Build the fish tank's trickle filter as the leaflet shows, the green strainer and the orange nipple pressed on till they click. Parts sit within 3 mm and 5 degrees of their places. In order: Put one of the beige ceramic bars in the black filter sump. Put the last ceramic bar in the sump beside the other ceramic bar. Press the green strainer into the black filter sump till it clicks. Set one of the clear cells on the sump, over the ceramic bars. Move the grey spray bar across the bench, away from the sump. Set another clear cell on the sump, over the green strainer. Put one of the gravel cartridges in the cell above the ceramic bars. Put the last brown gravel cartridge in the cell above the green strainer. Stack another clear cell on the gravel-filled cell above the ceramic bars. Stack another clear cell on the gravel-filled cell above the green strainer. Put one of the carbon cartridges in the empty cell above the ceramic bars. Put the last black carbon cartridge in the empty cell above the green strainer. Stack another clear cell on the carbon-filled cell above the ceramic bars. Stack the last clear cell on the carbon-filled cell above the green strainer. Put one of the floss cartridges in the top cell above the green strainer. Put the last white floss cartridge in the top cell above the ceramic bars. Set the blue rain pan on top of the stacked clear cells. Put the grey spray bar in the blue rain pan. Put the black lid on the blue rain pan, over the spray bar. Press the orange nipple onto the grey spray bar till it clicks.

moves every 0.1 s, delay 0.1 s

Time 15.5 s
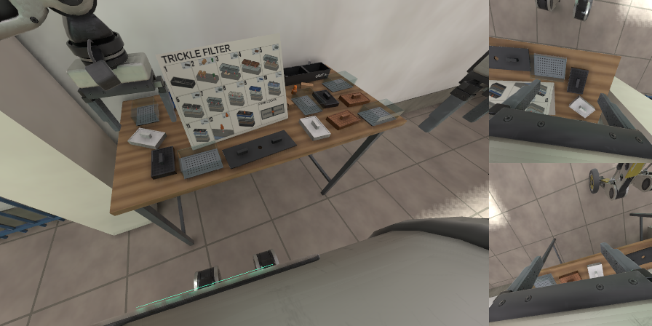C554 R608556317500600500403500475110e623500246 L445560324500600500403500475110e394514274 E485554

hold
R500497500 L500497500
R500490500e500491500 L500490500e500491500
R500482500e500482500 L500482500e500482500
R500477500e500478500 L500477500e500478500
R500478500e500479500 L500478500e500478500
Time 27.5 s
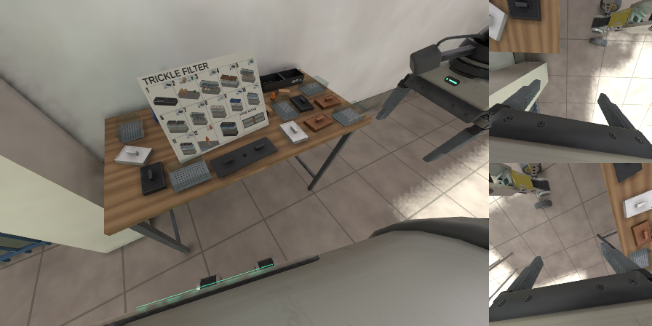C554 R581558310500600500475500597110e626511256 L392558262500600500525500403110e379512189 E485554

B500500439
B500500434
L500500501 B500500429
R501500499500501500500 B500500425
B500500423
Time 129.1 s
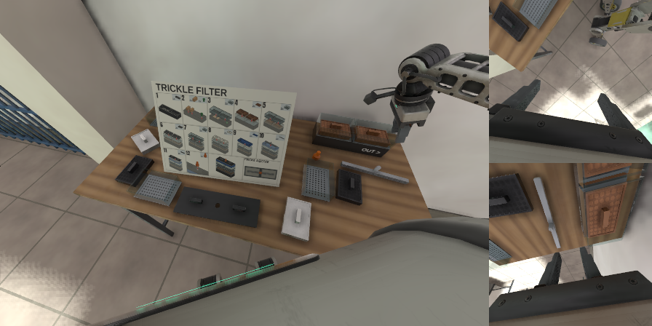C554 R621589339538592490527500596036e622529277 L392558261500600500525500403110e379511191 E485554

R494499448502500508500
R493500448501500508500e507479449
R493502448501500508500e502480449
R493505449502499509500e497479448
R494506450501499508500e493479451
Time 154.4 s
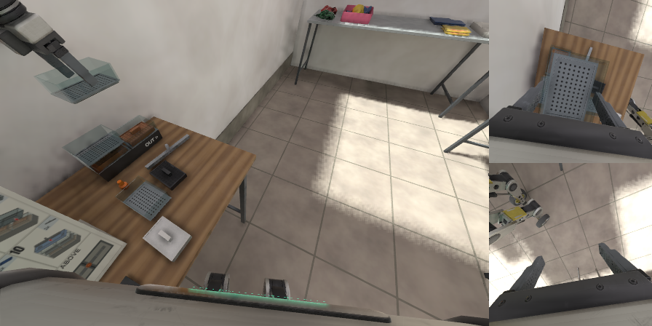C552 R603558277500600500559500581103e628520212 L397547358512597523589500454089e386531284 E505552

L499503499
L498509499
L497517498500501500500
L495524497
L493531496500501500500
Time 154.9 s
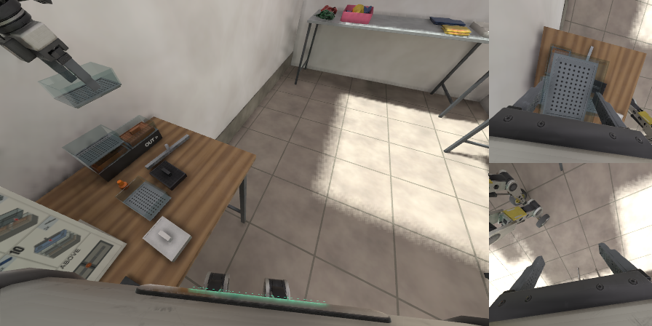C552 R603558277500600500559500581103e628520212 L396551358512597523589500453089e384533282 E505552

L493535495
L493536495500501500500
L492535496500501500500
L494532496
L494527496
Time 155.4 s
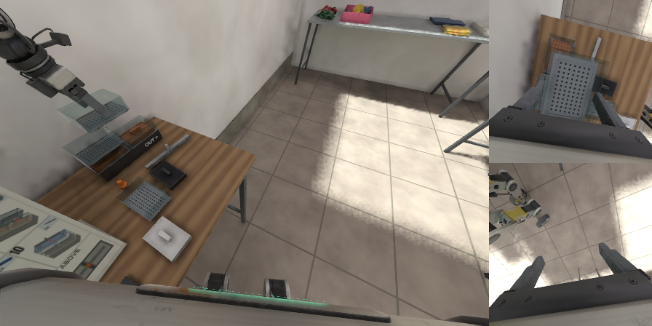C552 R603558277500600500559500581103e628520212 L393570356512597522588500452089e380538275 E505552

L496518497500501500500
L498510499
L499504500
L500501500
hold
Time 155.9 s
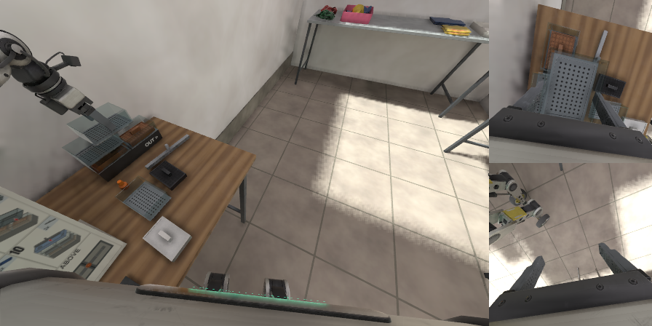C552 R603558277500600500559500581103e628520212 L391579355513597522587500451089e379539272 E505552

hold
hold
hold
L500500500
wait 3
Le498492499
Le497486499
Le497486499
Le497487497
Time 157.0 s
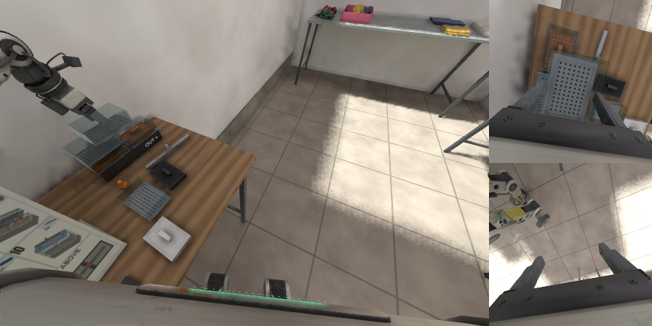C552 R603558277500600500559500581103e628520212 L391580355512597522587500451089e379537271 E505552

Le498489499
Le498488498
hold
Le499491500
Le499489500
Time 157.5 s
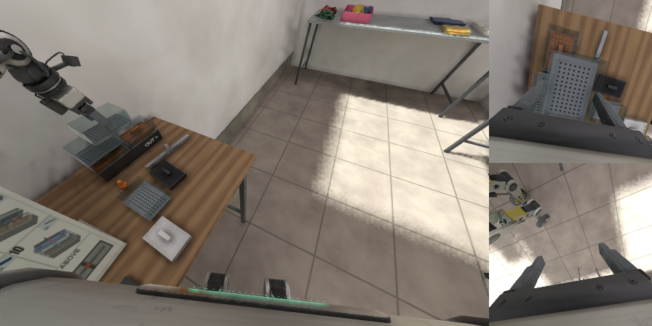C552 R603558277500600500559500581103e628520212 L391579355513597522587500451089e377530271 E505552

Re500500499 Le499489499
Re500502500 Le500490499
Re500502500 Le500490500
Le501491500
Le501491500
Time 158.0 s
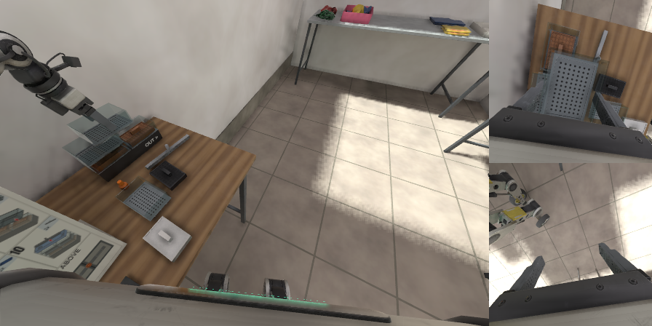C552 R603558277500600500559500581103e628520212 L391580355513597522587500451089e377525271 E505552

hold
hold
hold
L500501507
L501502516
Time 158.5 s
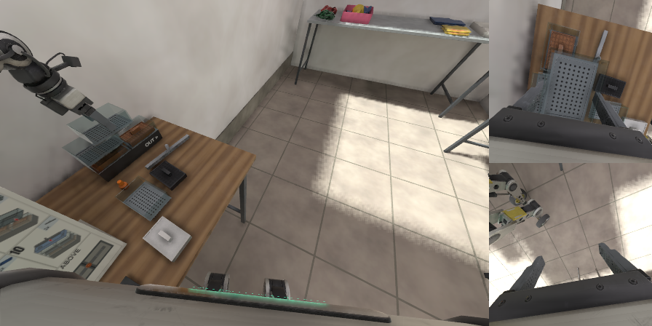C552 R603558277500600500559500581103e628520212 L391580355513597522587500451089e377523271 E505552

L502503527
L501504534
L501504538
L500505537
L501505529
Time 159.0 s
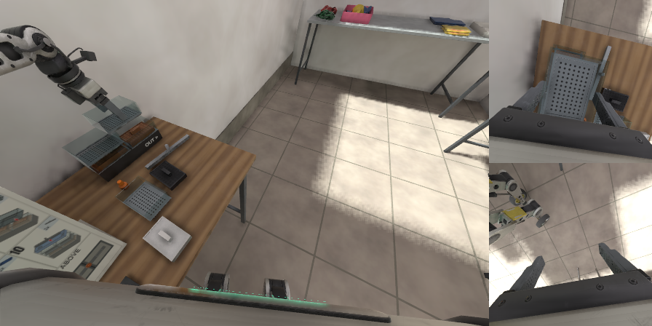C552 R603558277500600500559500581103e628520212 L391582372513597522587499451089e387523286 E505552

L501507520
L499516510
L499525503
L500526500
L500521500
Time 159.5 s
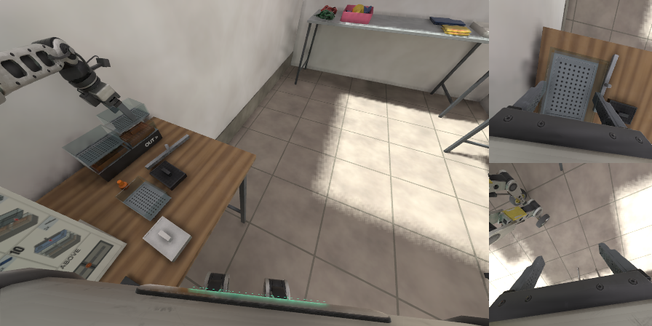C552 R603558277500600500559500581103e628520212 L392591379513597522587500451089e397528296 E505552

L500515500
L500511500
L500507500
L500505500
hold
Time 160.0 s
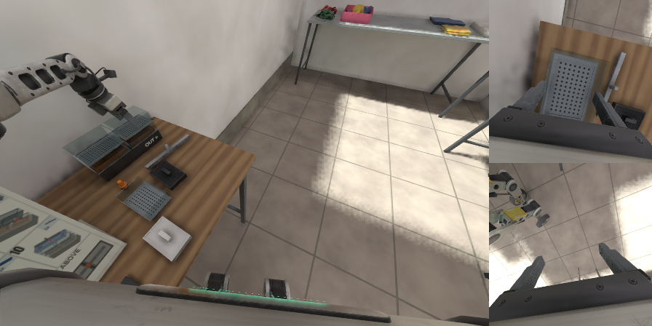C552 R603558277500600500559500581103e628520212 L391598379513597522587500451089e398532297 E505552

hold
R500500500500500500460 L500501500500500500515
R500500500500500500460
R500500500500500500460
R500500500500500500471
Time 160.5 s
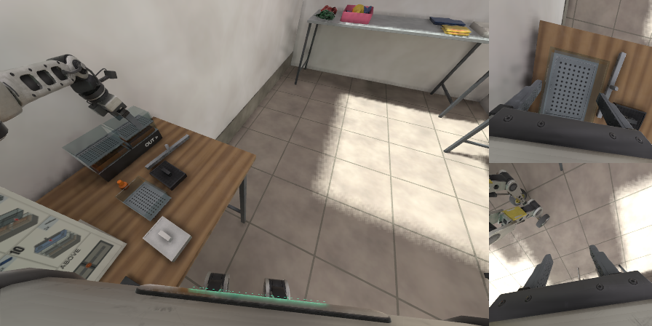C552 R603558277500600500559500581061e628520212 L392598379513597522587500451104e398532297 E505552

L500500500
hold
hold
R497501502500499500500 L500496500
R494503505500498500500 L500490500
R488507509500497500500 L500480499
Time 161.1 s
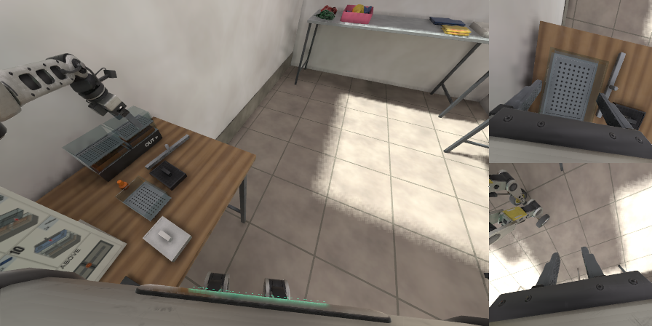C552 R602559278500600500558500582041e628520212 L392597379513597522587500451104e398532297 E505552

R481510513500495500500 L501471497
R476512517500494500500e503504516 L502466490499500501500e486478487
R473513519500493500500e503512537 L504467481498500501500
R472513519499493500500e502517541 L506473469497500501500e487489487
R477510517500494500500e499513533 L508481461497500501500e472489467
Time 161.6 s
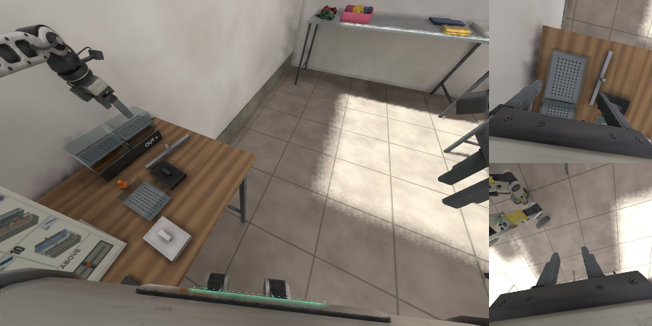C552 R590565286500600500549500587041e630524226 L393581373511597521587500451104e391523291 E505552

R483506513501495500500 L509483456498500502500
R489504507 L509484455497500502500
R497502503500499500500 L510485455495500501500
L510485455495500501500
R500500499 L509485455496500502500
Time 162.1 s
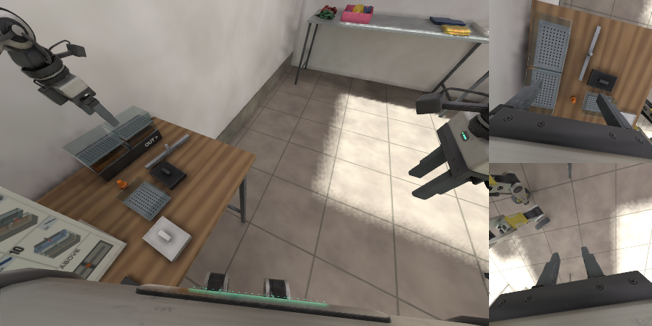C552 R584567290500600500544500590041e630528237 L398572349508599515587500451104e378519272 E505552

L508485455496501502500
R500500500 L509485456496501501500
L509485456495500501500
L509484456495500502500
L509484455496500502500
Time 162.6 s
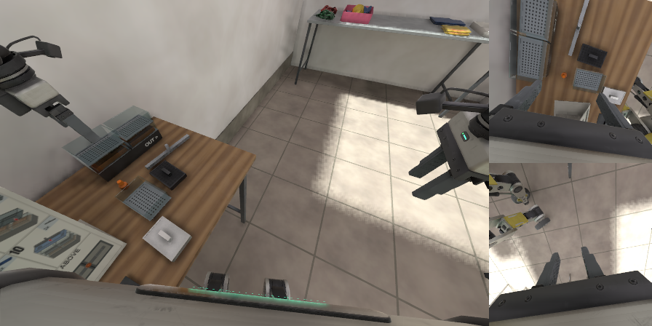C552 R584567290500600500544500590041e630528237 L402563325504600508587500451104e373523256 E505552

L509485455496500502500
L509485456496500502500
L509486459495500501500
L507487464496500501500
L505491475497500501500
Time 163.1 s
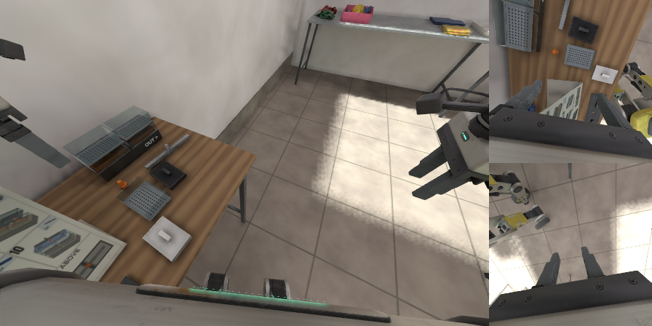C552 R584567290500600500544500590041e630528237 L407555302501600503587501451104e371527245 E505552

L503495485
L501497493
L500499498499500500500
hold
hold
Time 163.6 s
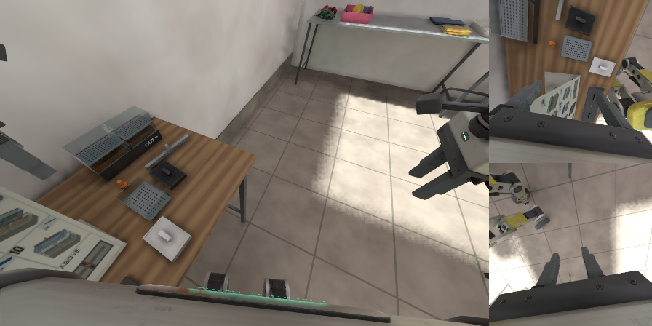C552 R584567290500600500544500590041e630528237 L408553296500600501587500451104e371529242 E505552

hold
B500500503
B500500507
B500500511
B499500516
B499500521
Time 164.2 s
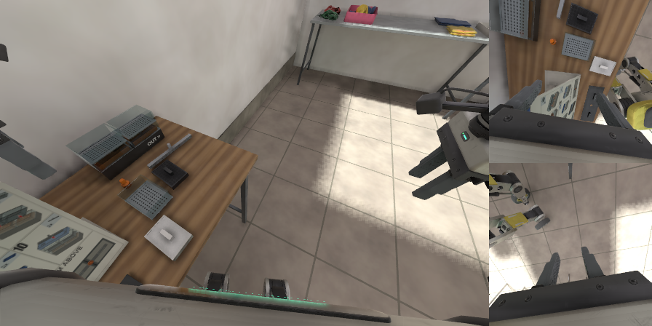C552 R584567290500600500544500590041e630528237 L408553296500600500587500451104e371529242 E505552

L500500499 B499500526
B499500530
B499500534
R499500500 B499500538
B499500543
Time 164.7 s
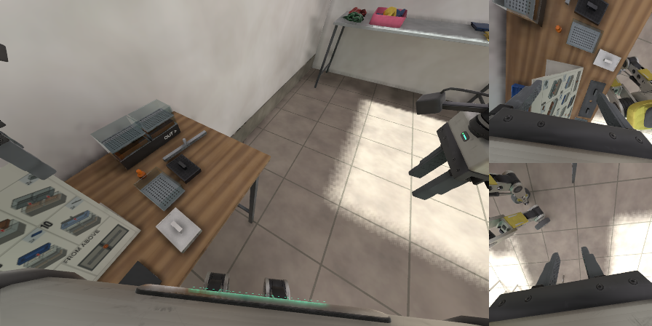C552 R584567290500600500544500590041e630528237 L408553296500600500587500451104e371529242 E505552

B499500547
B499500551
B498500555
L499500500 B498500558
R500500500 L499500499 B498500561
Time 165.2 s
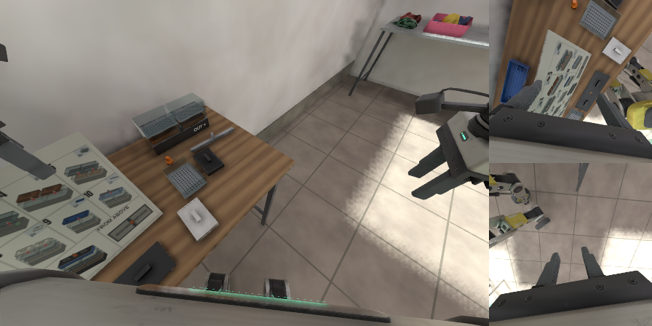C552 R584567290500600500544500590041e630528237 L408553296500600500587500451104e371529242 E505552

R500500501 B498500565
B498500568
B498500571
B498499573
B498499576
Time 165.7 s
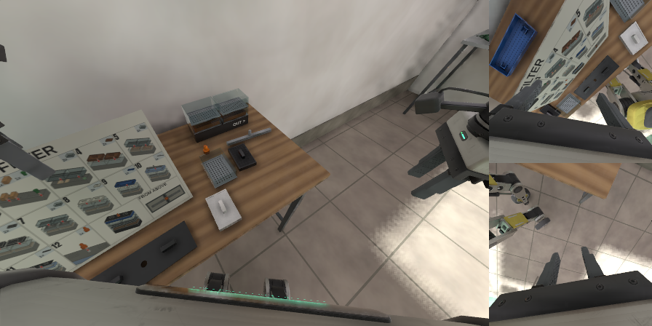C552 R584567291500600500544500590041e630528237 L408553295500600500587500451104e371529241 E505552

B498500578
B498500580
B497500581
B497500583
B498500584
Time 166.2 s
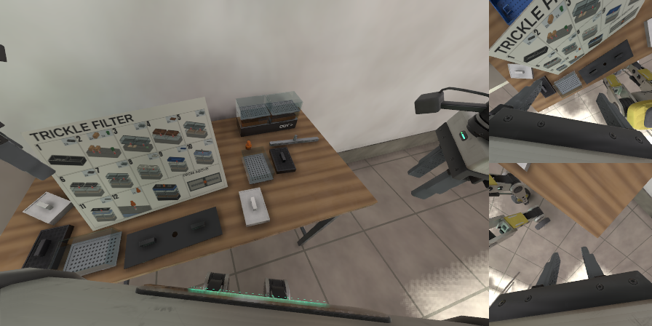C552 R584567291500600500544500590041e630528237 L408553295500600500587500451104e371529241 E505552

B498500585
L500500500 B497500585
B497500586
B498500586
B498499586
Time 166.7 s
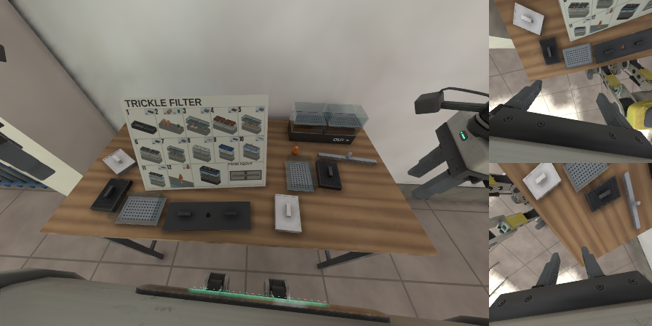C552 R584567291500600500544500590041e630528237 L408553295500600500587500451104e371529241 E505552

B497499586
B497500585
B498500584
B498500583
B498500582
